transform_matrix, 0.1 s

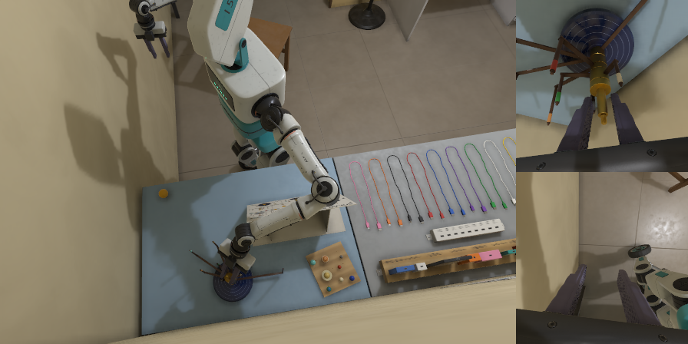R 240 -460 301, 0 0 -100, -87 49 0, 52. L 485 562 158, 51 20 -84, -37 93 0, 31. Base. Camera 393 752 1395, -18 -37 -91, -85 53 -5
right matrix: -0.490 -0.872 0.001 0.240 -0.872 0.490 0.000 -0.460 -0.001 -0.001 -1.000 0.301; gripper: 0.052
left matrix: -0.776 -0.372 0.510 0.485 -0.312 0.928 0.204 0.562 -0.549 0.000 -0.836 0.158; gripper: 0.031
base: 0.000 0.000 0.000

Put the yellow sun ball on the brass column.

left matrix: -0.778 -0.373 0.506 0.485 -0.313 0.928 0.203 0.562 -0.545 0.000 -0.838 0.166
